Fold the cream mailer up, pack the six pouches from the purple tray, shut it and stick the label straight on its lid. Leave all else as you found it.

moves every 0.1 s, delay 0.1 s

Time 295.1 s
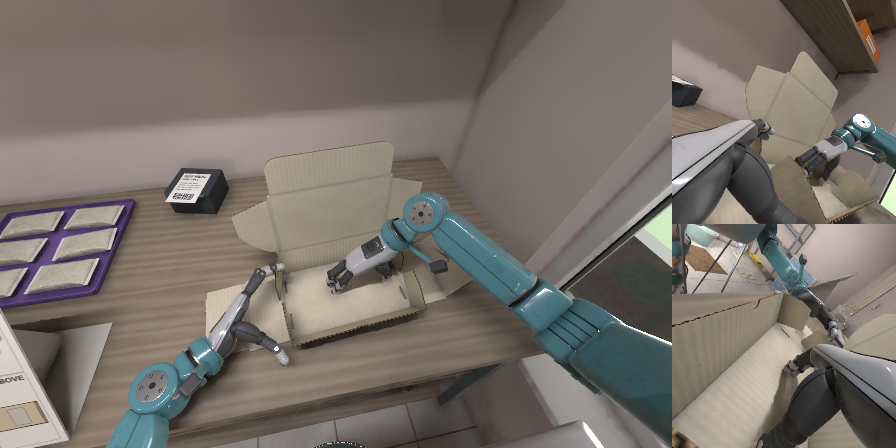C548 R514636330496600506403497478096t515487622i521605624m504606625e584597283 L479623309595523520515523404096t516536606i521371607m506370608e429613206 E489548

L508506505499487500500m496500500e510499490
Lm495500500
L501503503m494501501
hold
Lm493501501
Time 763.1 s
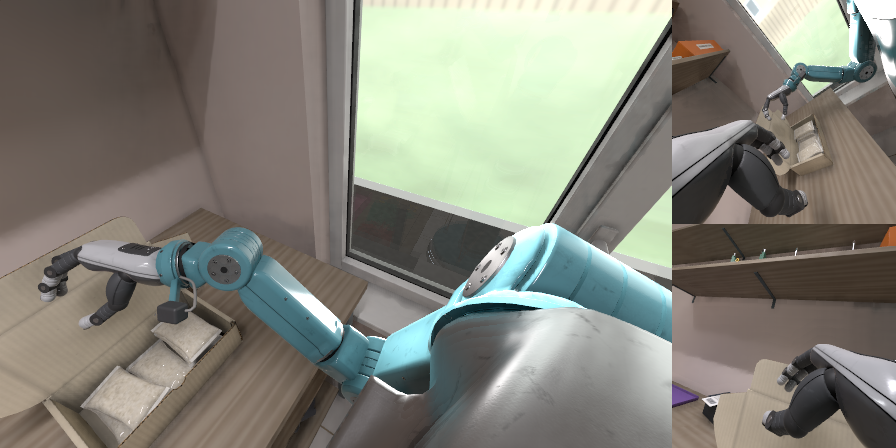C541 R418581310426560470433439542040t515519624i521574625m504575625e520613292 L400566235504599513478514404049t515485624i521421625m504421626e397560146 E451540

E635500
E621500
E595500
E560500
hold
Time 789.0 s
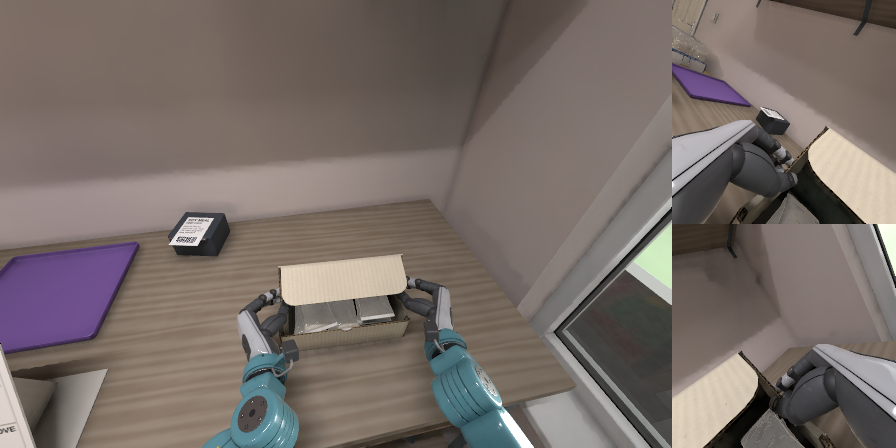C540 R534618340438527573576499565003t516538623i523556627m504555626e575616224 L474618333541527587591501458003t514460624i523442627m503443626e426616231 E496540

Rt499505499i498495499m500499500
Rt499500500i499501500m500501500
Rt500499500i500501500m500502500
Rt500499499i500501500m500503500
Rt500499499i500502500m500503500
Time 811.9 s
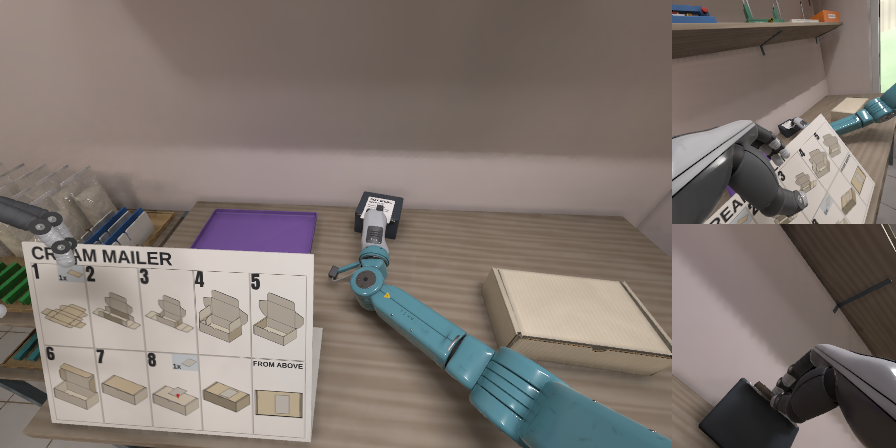C540 R526614391519547586510412546000t515540623i521550624m504551625e558599282 L424555295544589491449517416050t515486624i521420625m504421626e365532214 E496540

hold
R499498499
R499492499
R499487499
R499482498
R500480499
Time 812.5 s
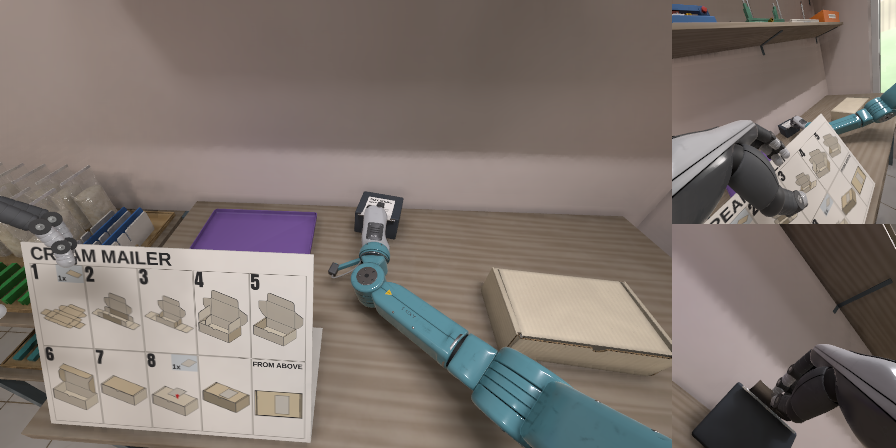C541 R526611391519547586510412546000t515541623i521550625m504550625e559599281 L424555295544589491449517416050t515486624i521420625m504421626e365532213 E496540

R501478501
R500476501
R500474500
R499473499
R499471499
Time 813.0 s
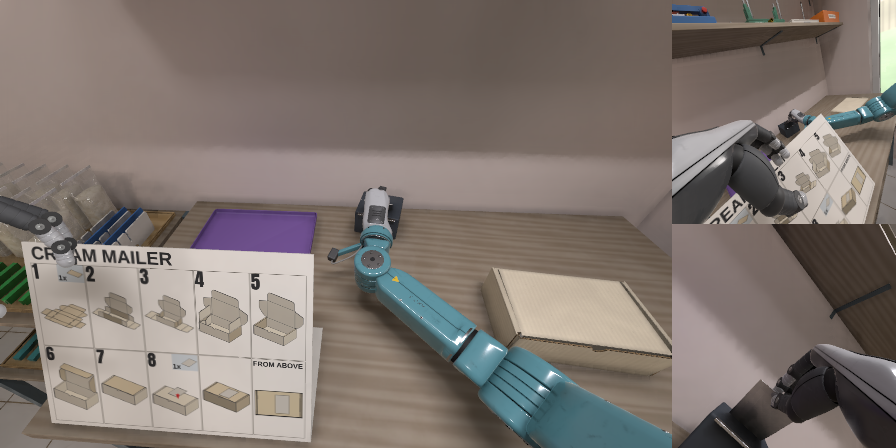C540 R526599391519547586510412546000t515541623i521550625m504550625e561599282 L424555295544589491449517416050t515486624i521420625m504421626e365532214 E496540

R500470498e505495505
R500471497
R500477498
R499484500
R499492500
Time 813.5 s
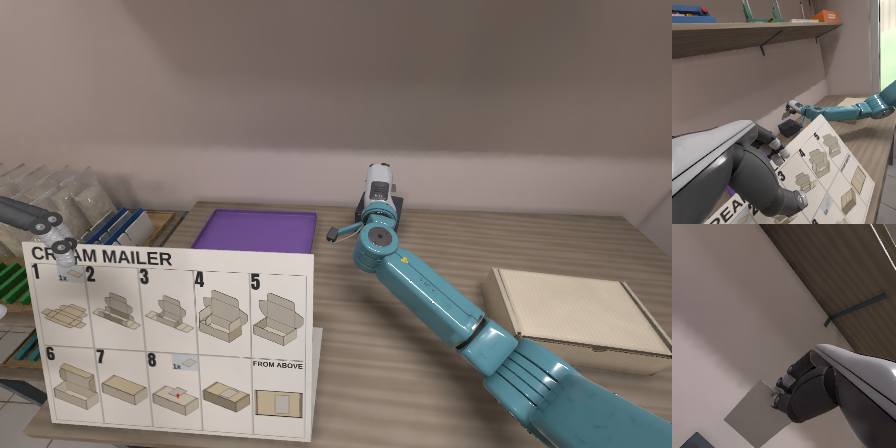C540 R525585390519547586510412546000t515541623i521550625m504550625e563597284 L424555295544589491449517416050t515486624i521420625m504421626e365532214 E496540

hold
hold
hold
R502501486500494500500t504532482m502485491
R503502471500489500500
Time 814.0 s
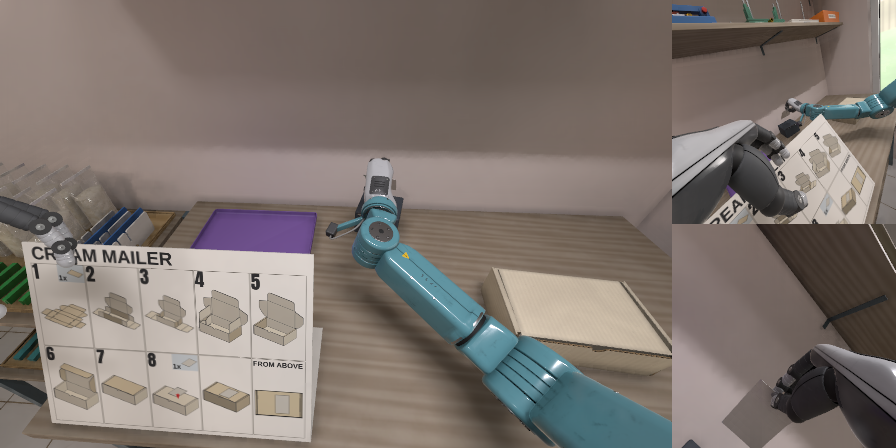C540 R525582390519547586510412546000t515541623i521550625m504550625e563596284 L424555295544589491449517416050t515486624i521420625m504421626e365532214 E496540

R505501464501487500500
R503501464500486500500e538508479
R500501465500486500500e537503480
R498501466500487500500e532502481
R496501466500488500500e528501481
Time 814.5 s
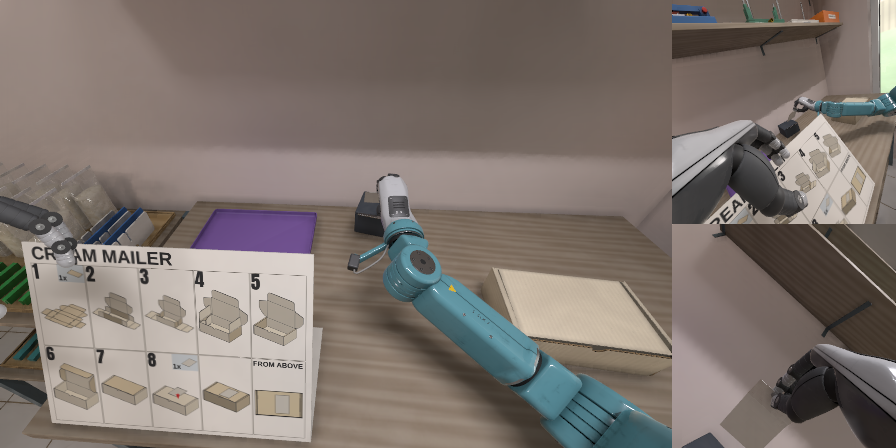C541 R526583373499547588499412547000t515541623i521550625m504550625e581602273 L424555295544589491449517416050t515486624i521420625m504421626e365532214 E496540

R493502466500488500500e525500482
R491502467500488500500e521499484
R490502467500489500500e518499485
R489501468500489500500
R489501471500490500500
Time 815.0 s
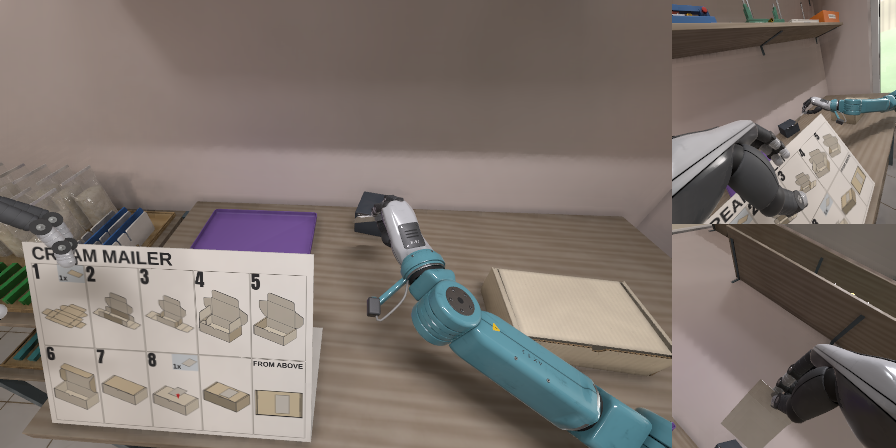C540 R521584354480547586489412546000t515541623i521550625m504549625e593602263 L424555295544589491449517416050t515486624i521420625m504421626e365532214 E496540

R493501482500494500500
hold
R500500500
hold
B500499499
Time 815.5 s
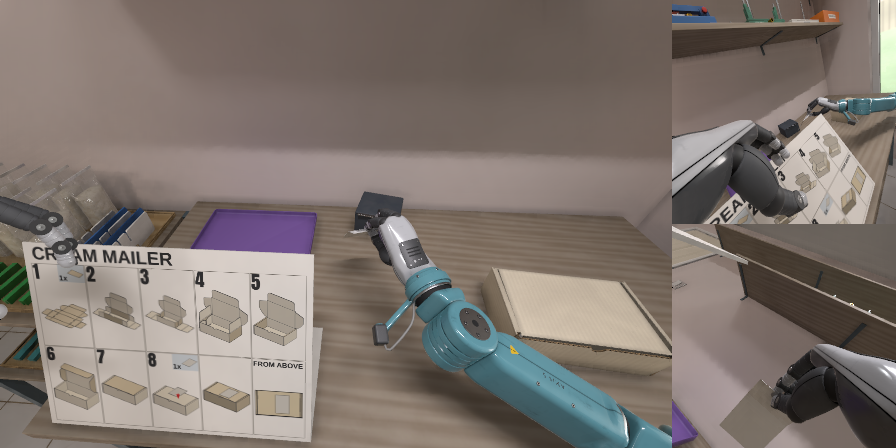C540 R517584346472547584485412544000t515541623i521550625m504549625e597602260 L424555295544589491449517416050t515486624i521420625m504421626e365532214 E496540

B500493494
B499481483
B499468471
Rm502485490 B498457461
B497448453
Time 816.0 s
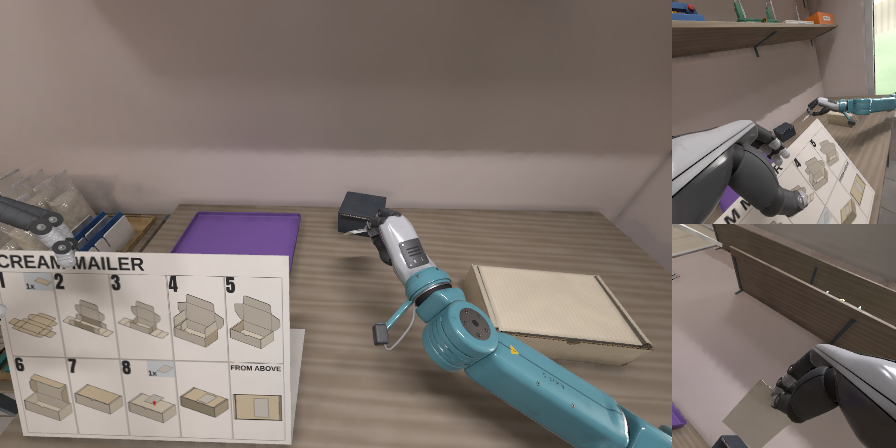C540 R518584346472547584485412544000t515541623i521550625m504549625e597602260 L424555295545589491449517416050t515486624i521420625m504421626e366532214 E496540

B496442447
B496440443
B496440443
B496442446
B497447452
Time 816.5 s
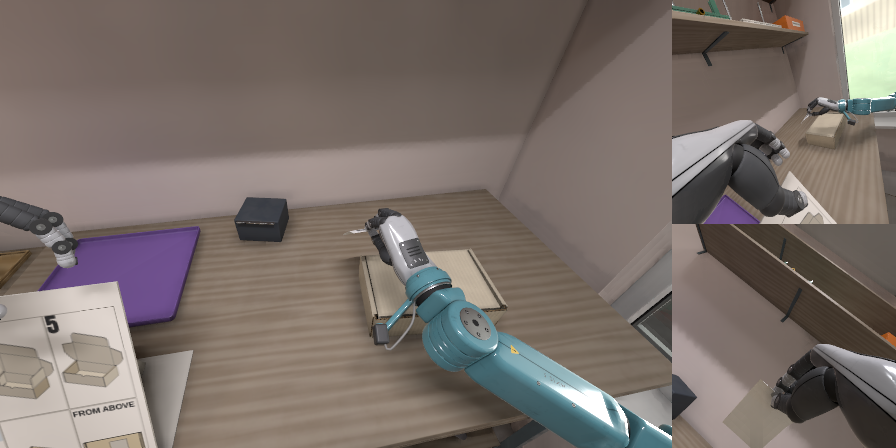C541 R517584346472547584485412545000t515541623i521550625m504549625e597602260 L424555295544589491449517416050t515486624i521420625m504421626e365532214 E496540

B498456459
B498467468
B499479479
B500491491
hold
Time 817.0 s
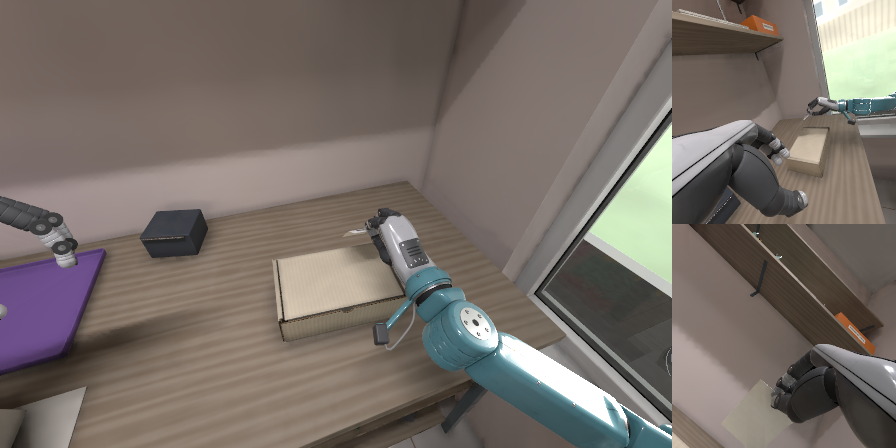C540 R517584346472547584485412544000t515541623i521550625m504549625e596602260 L424555295544589491449517416050t515486624i521420625m504421626e365532214 E496540

hold
hold
hold
R500500500
hold
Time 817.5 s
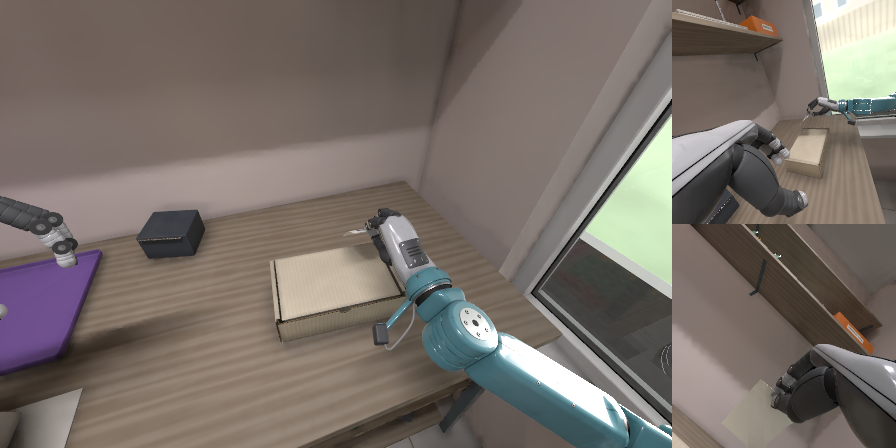C540 R517584346472547584485412544000t515541623i521550625m504549625e597602260 L424555295544589491449517416050t515486624i521420625m504421626e365532214 E496540

hold
hold
R490503496
R479505493
R475507492
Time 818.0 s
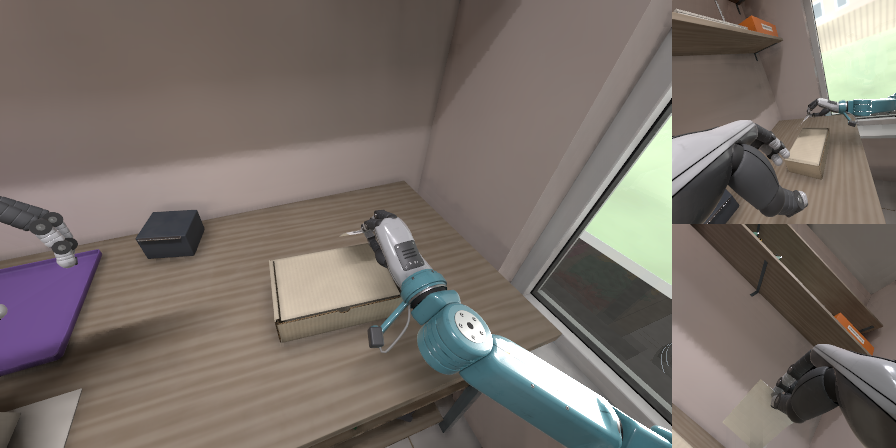C540 R514585345472547584485412544000t515541623i521550625m504549625e595603260 L424555295544589491449517416050t515486624i521420625m504421626e365532214 E496540

R476507492
R478508492m502484489
R481511493e485507498
R485513495
R489514497
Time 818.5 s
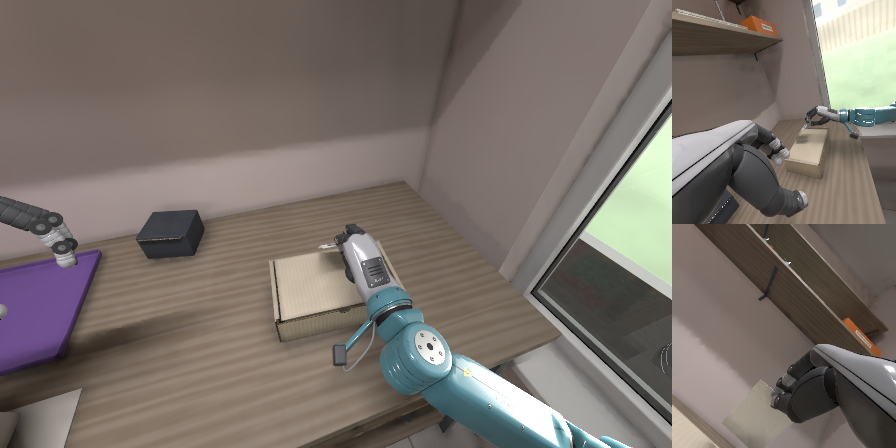C540 R503590341472547584485412544000t515541623i521550625m504549625e584608259 L424555295544589491449517416050t515486624i521420625m504421626e365532214 E496540

R493512498
R497508499
R500504500
hold
hold
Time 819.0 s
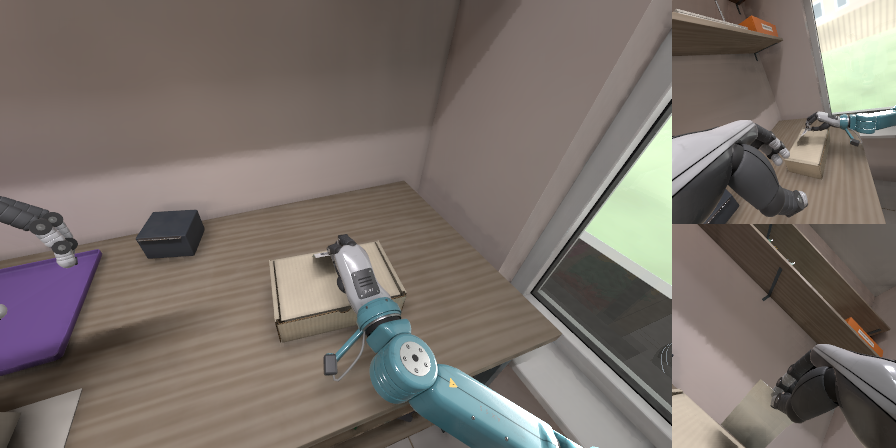C540 R500594341472547584485412544000t515541623i521550625m504549625e581610257 L424555295544589491449517416050t515486624i521420625m504421626e365532214 E496540

R500500500
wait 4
R499500500
hold
R499500500
hold
hold
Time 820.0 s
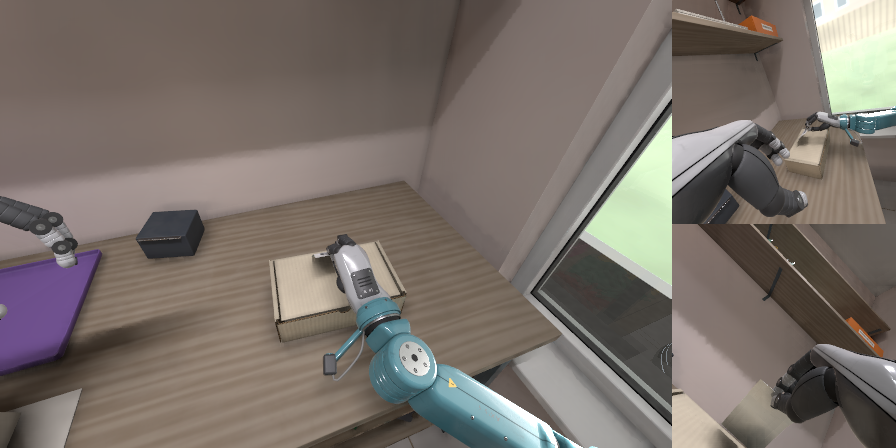C540 R500594341472547584485412544000t515541623i521550625m504549625e581610257 L424555295544589491449517416050t515486624i521420625m504421626e365532214 E496540

R500503501500499501500 L513491509499501505500t500496500i500503500m500503500
R500506502500498501500 L524482517498502510500t500491500i500508500m500509500
R501510501499498500500 L529478524498501512500t500495500i500506500m500505500e505542589
R501511496 L532476527498501512500t500493499i500504499m500502499e520522595
R502512492 L536480527498503513500t500499500i500503500m500503500e530502588
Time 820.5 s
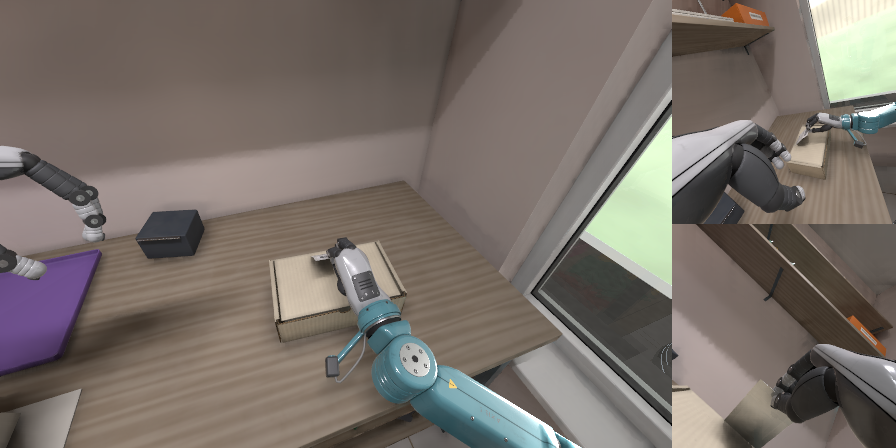C541 R500596341470547583484412544000t515541623i521550625m504549625e582610256 L432550300534593488446509416037t515479624i521427625m504427626e365545237 E496540

R503514492 L538489529498506513500t500497500i500504500m500505500e535493574
R502514492 L536500531499508511500t500497500
R502514492 L535509532499510509500t500496500i500503500m500503500
R501512493 L532517530498512507500t500493499i500504499m500503499
R501512494 L530522529498513505500t500501500i499500500m500501500
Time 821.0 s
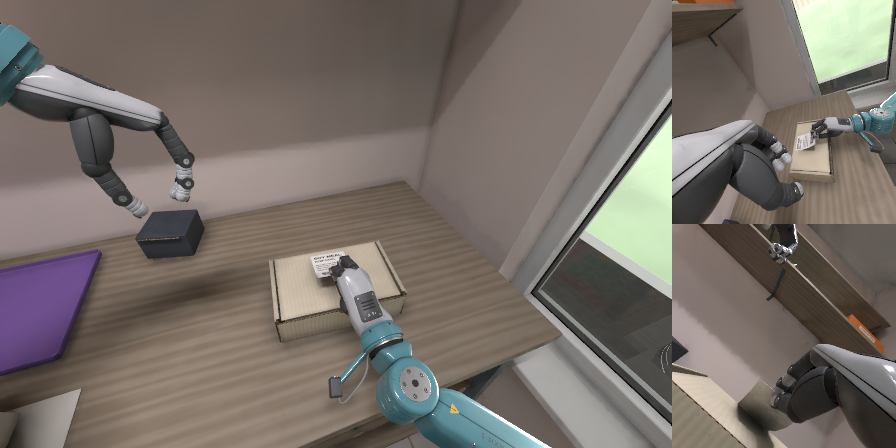C540 R501604336470547583484412545000t515541623i521550625m504549625e583612250 L452546318510598482434493425027t515474624i521432625m504432625e384543274 E496540

R501512495 L529525529499512504500t500498500i500502500m500501500
R501512495 L528527528499512504500t501492498i500506499m500503499
R501508497 L528528527500513503500t500501500i500500501m500499500
L527529526501513502500t500503501i500498501
L527530524502512502500m500498501
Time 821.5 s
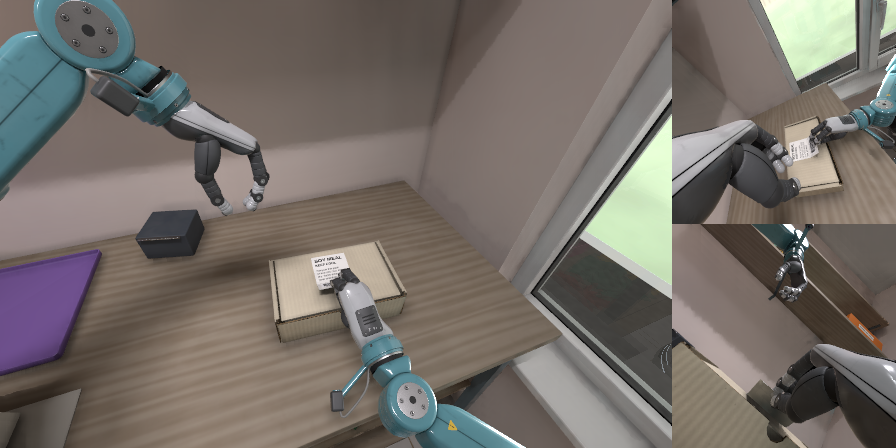C541 R502609334470547583484412544000t515541623i521550625m504549625e583612246 L467561333497598478419485443021t516470623i521435625m504434625e401546288 E496540

L527531522503511501500i500499500
L526533519505511499500
L525534517506511498500
L525535516507510497500
L525536515508510496500
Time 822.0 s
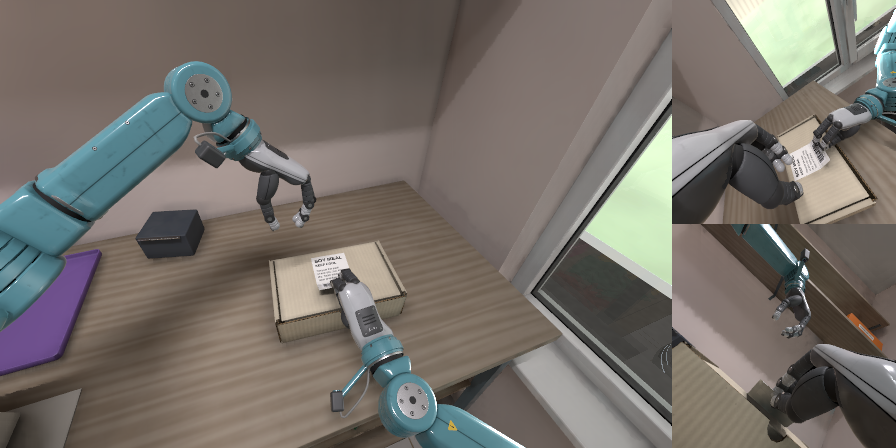C540 R502609334470547583484412545000t515541623i521550625m504549625e583612246 L481578344494599486409489460026t515474625i521433626m504433626e416553294 E496540

R500500499 L525536514508510495500
Re502498502 L524535514508510495500e516516500
L519530510506508497500
L513521506504504498500
L506511503
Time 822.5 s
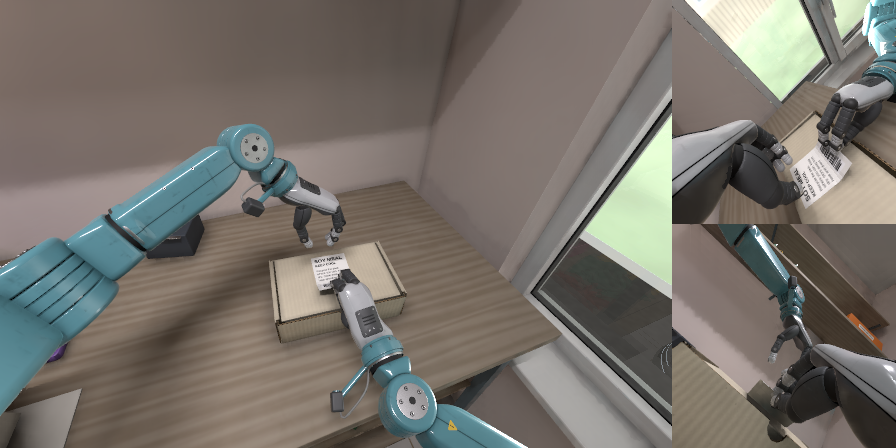C541 R501610334470547583484412545000t515541623i521550625m504549625e584612247 L493595351499600498403498475026t515474625i521433626m504433626e425562295 E496540

L502504501
L500501500501500500500
hold
hold
L502510504
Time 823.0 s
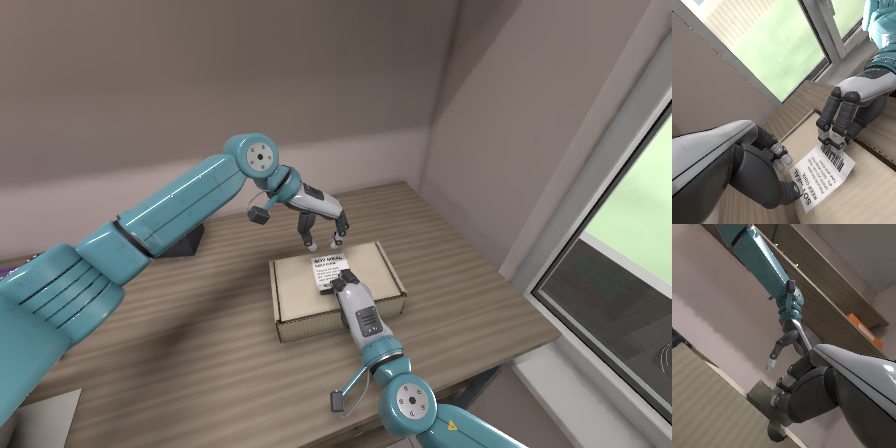C540 R502610334470547583484412545000t515541623i521550625m504549625e584612247 L494598352500600500403500476026t515474625i521433626m504433626e426563295 E496540

Rt503532483 L505520509
L506525510499500500500
L505523508
L503520505
L501516502
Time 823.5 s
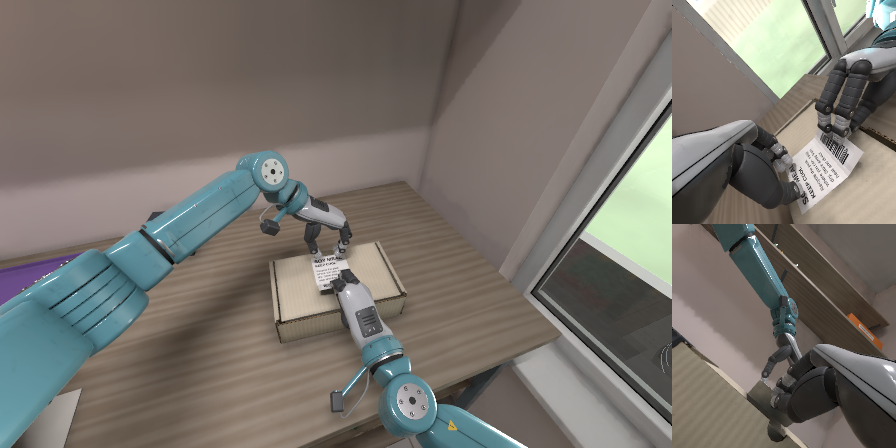C540 R502610334470547583484412545000t515541623i521550625m504549625e584612247 L496607355500600499403500476026t515474625i521433626m504433626e432566295 E496540

L500512500
L500509500
hold
L500505499
L501505495
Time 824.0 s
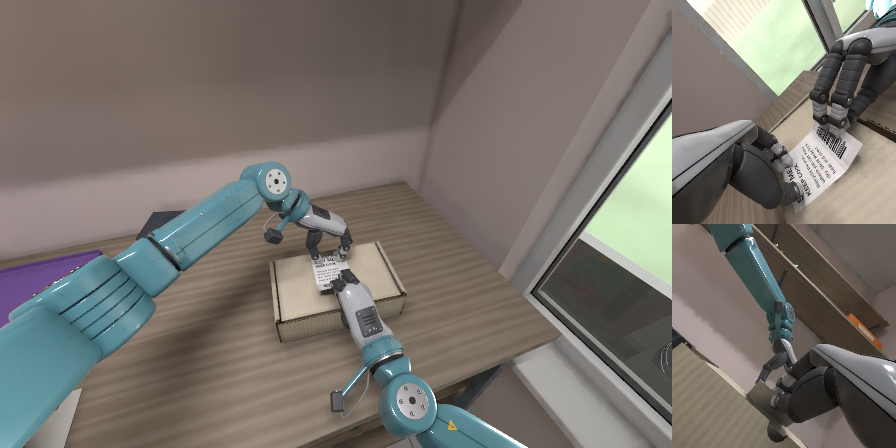C540 R502610334470547583484412545000t515541623i521550625m504549625e584612247 L497612356500600500403500476026t515475625i521433626m504433625e433568295 E496540

L502505490t500499500
L502505486m500499500
L502505486t502499500
L503505486
L503505486t502500500
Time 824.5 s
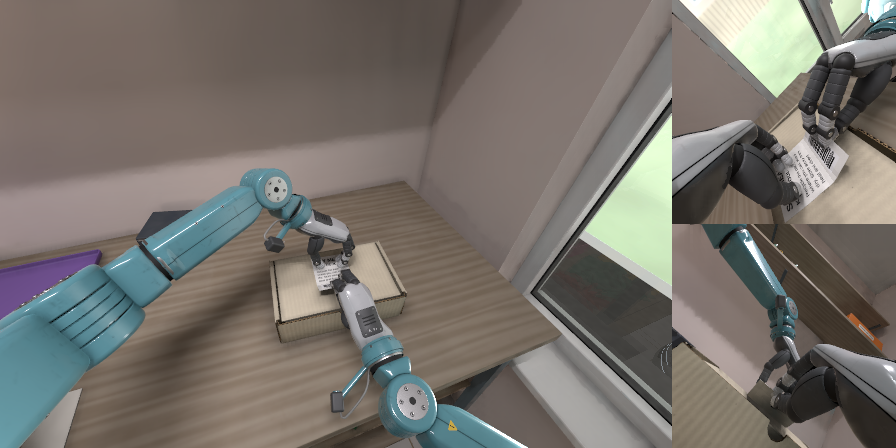C540 R502610334470547583484412545000t515541623i521550625m504549625e584612247 L498613352500600500403500476025t514473624i521433625m504433625e430570293 E496540

L502505490t502500500i501498500
L500505495t503500500
hold
Lt503501500
hold
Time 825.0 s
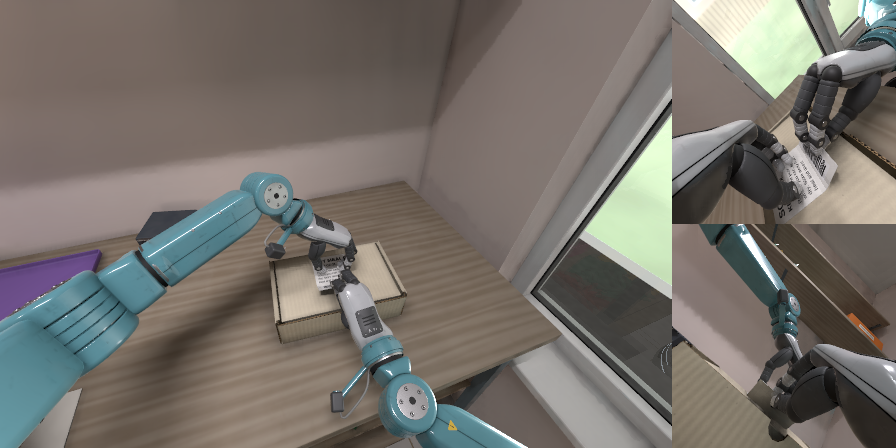C540 R502610334470548583484412545000t515541623i521550625m504549625e584612247 L499613348500600500403500476025t514472624i521433625m504432625e428572292 E496540

Lt504502500m500501500
Rt502525488i498483491m501488492 Lt503502501
Rt500509497i499494498m500496498
Rt500499500i500501500m500501500 Lt500495499i500503499m500502499
Rt500499500i500501500m500501500 Lt501489498i499507499m500503499
Rt500498500i500502500m500502500 Lt501488497i499508498m500503499
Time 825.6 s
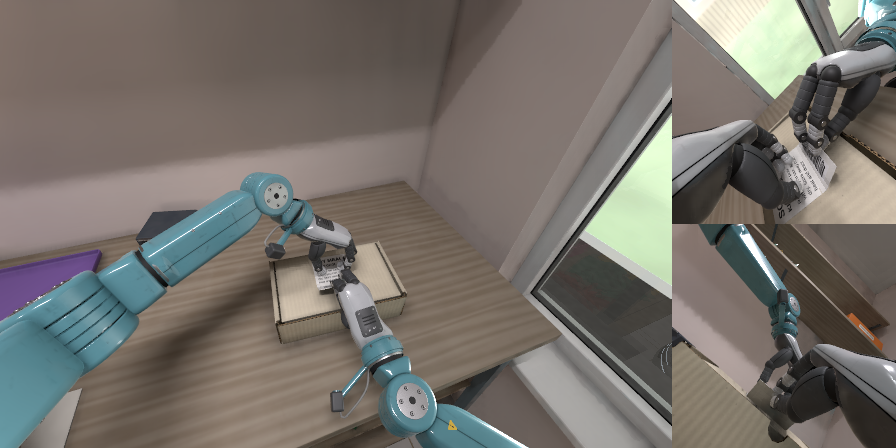C540 R502610334470547583484412545000t515540623i521551625m504550625e584612247 L499613348500600500403500476025t516473624i521433625m504433625e428572292 E496540

Rt500499500i500502500m500502500 Lt501491498i500504499
Rt500495500i500506500m500507500 Lt500499500i501500500m500500501
Rt500490500i500510500m500512500 Lt499511503i500493502m500496502
Rt500488500i500509500 Li500493502m500495503
Rt500490500 Lt499510502i500494501m500494502
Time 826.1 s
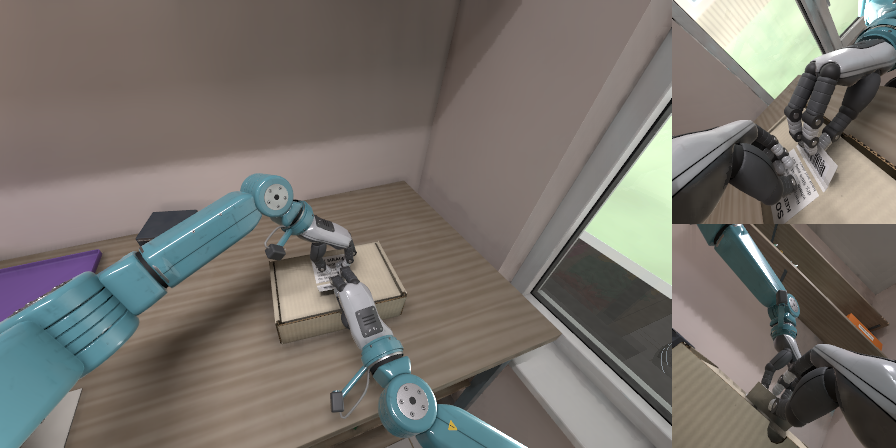C540 R502609334470547583484412545008t515534624i521557625m504557625e584612247 L499613348500600500403500476012t516465622i521438624m504436624e428572292 E496540

Rt500493500i500503500 Lt499509501i500496501m500495502
Rm500501500 Lt499508501i500497501m500495502
R501500499t499497501 Lt499508501m500495502
R502499495 Lt499506501
R505498489t499498501
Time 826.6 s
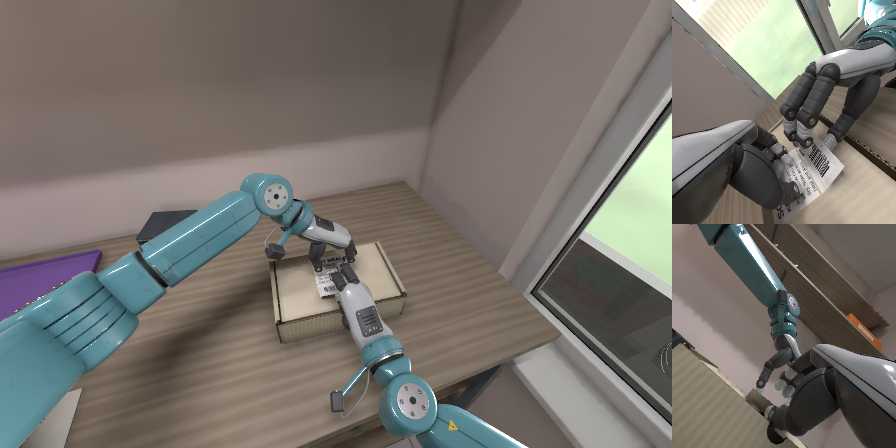C540 R502609334470547583484412545023t516525624i521564625m504564625e584612247 L499613348500600500403500476026t515474624i521433626m504434625e428572292 E496540

R512494485t499499500 Lt499503501
R520489485t499500500 Lt498501501
R529485493t498503500i500500501 Li500501499
R536482503e535482500 Lt497500500
R541481511500499500500t497506499e539477505
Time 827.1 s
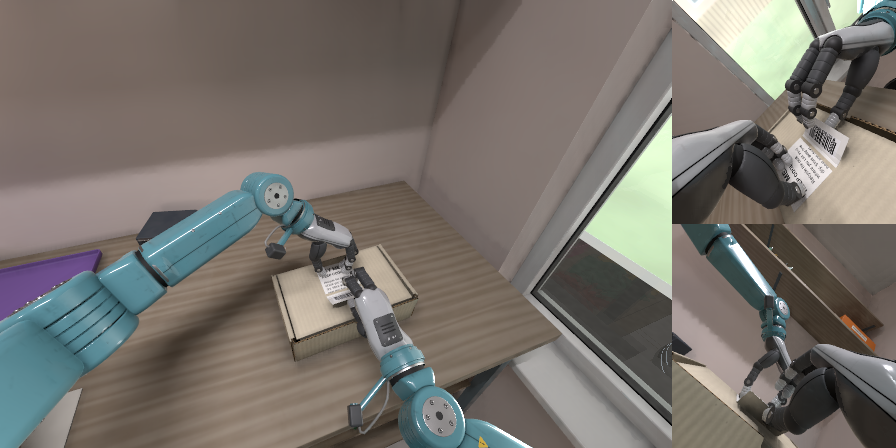C540 R509606329470547583484412545027t517522625i521564625m504564625e592610243 L499612348501600500403500476029t517475625i521432626m504430626e428572292 E496540

R543480516498498500500t496508499e541472508 L498506500t496501499m500501500
R543480521496496499500t494508498e543464513 L498507495
R543479527494493499500t494509498e544454517 L499507490t501498500m500503500
R543480532491491499500t493509497 L501508487i500503500m500502499
R542481535489489498500t495504499 L503506486i500501501m500502499
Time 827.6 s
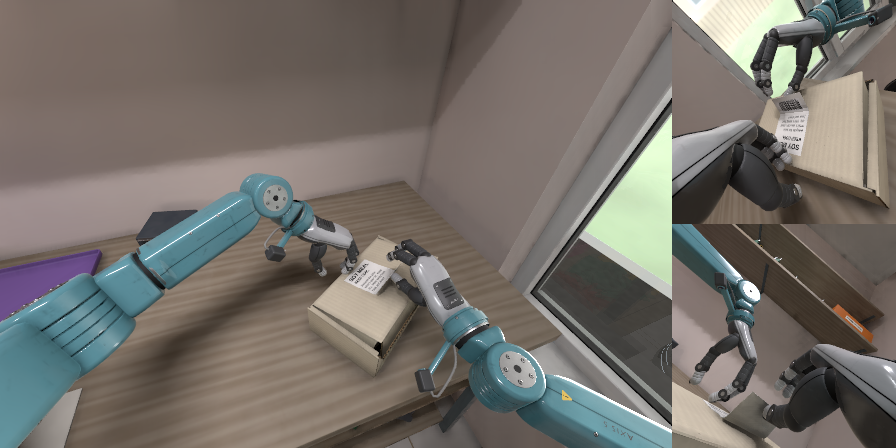C540 R530596337464552577480415549022t518527625i521564626m504564625e614593248 L499612346501600500403501476029t513475624i521432625m504431626e426573292 E496540

R541481536488488498500 L503502487t501499500e492501498
R539480534489489499500t498501500 L503499487
R525485521493494500500t499501500 L503499488
R510493508 L503500487i500499500
Rt502500500 L503500487
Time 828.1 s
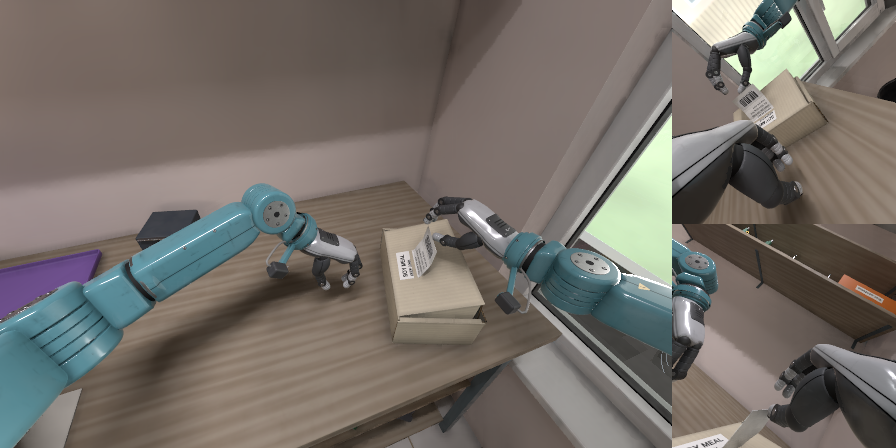C540 R549588352453566558469426559019t513530624i521564626m504564625e626568256 L501614339500600500403500476026t515474625i521433626m504432625e423574290 E496540

R500500500 L503500488
L502501493
hold
L500500500
hold
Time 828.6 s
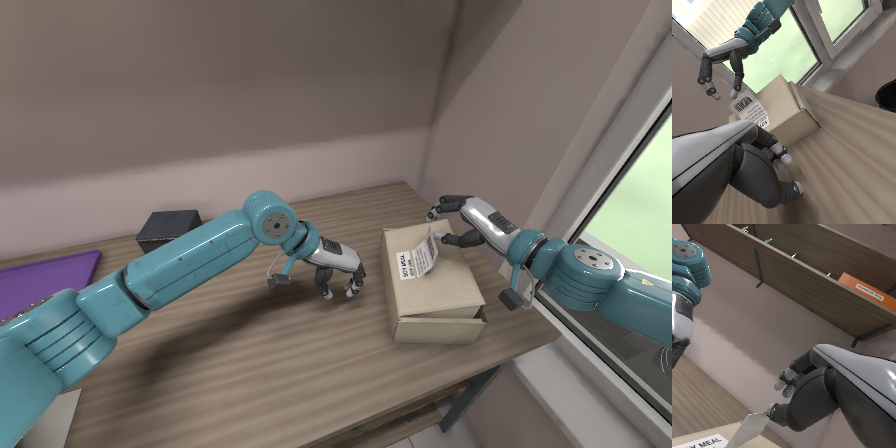C540 R549588352453566558469426559019t515530624i521564626m504564625e627567256 L502614334500600499403500476026t515473625i521432626m504432625e421575289 E496540

hold
L512496507498494496500
L524492513496488493500
L527491514495486492500
L525492513495486491500
L521493511495485491500
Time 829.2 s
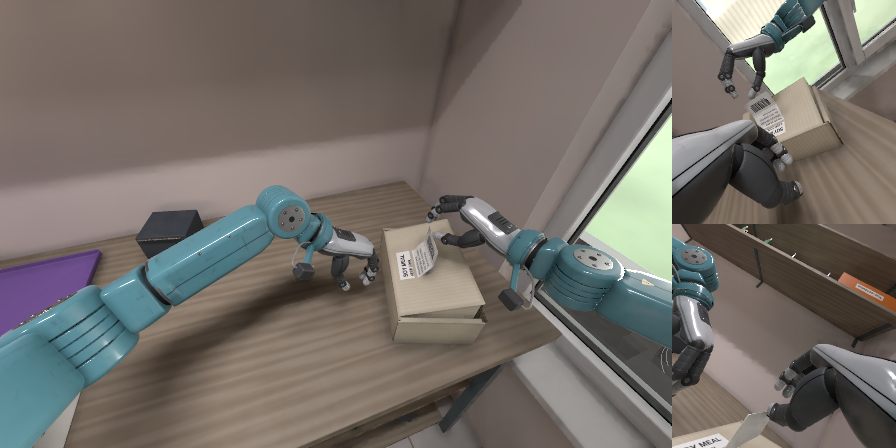C540 R549588352453566558469426559019t515530624i521564626m504564625e626567256 L511611339510599494409507460026t515473625i521432626m504432625e427576290 E496540

L518494509495485491500
L517495508496486490500
L515495507496486490500
L514495506495485491500
L513496505495485491500
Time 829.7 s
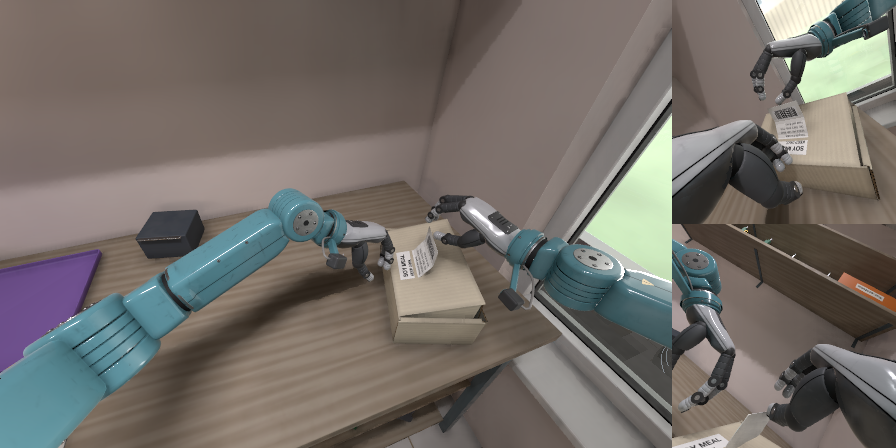C540 R549588352453566558469426559019t515530624i521564626m504564625e627567256 L522607343529595490425517436026t515473625i521432626m504432625e433579290 E496540

L513496505496486490500
L513496505496486490500
L513497505495486491500
L512496506495485491500
L511496506496485491500
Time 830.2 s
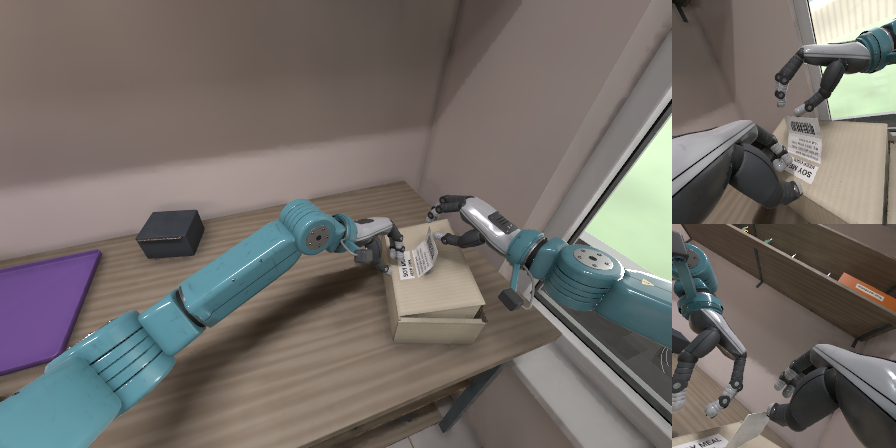C540 R549588352453566558469426559019t515530624i521564626m504564625e627567256 L530605346548587492448520417026t515473625i521432626m504432625e437583287 E496540

L511497506496485491500
L511497506496485491500e512508494
L511498506496486492500
L509500504497490494500
L506503503498495497500e506502499
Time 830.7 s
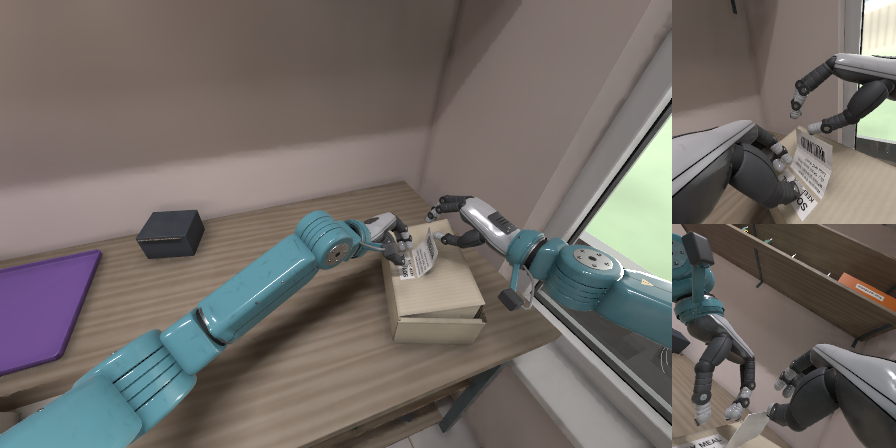C540 R549588352453566558469426559019t515530624i521564626m504564625e627567256 L536603349562578500475519405026t515473625i521432626m504432625e443588283 E496540

L503502501500498499500e501498502
R500500500
L500500500
hold
hold
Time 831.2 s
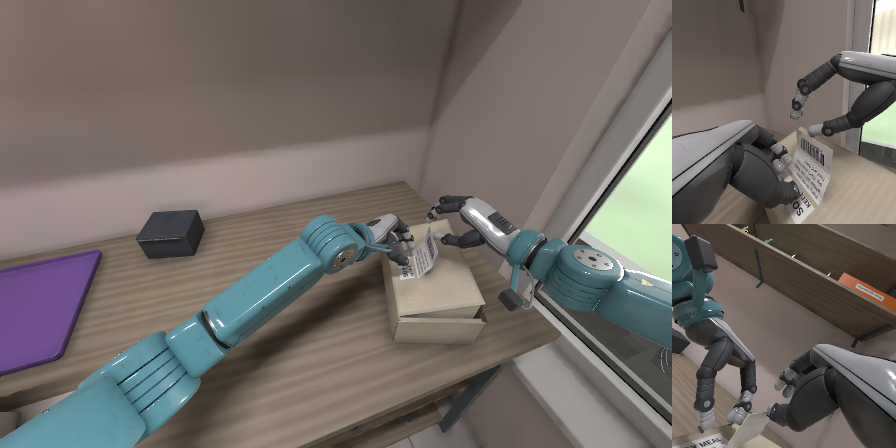C540 R549588352453566558469426559019t515530624i521564626m504564625e627567256 L537604350563577501479519404026t515473625i521432626m504432625e444589283 E496540

hold
L502505499
L505511500e502500501
L505513500e501498502
L504511501500499500500e500498502
L503510500e500498501
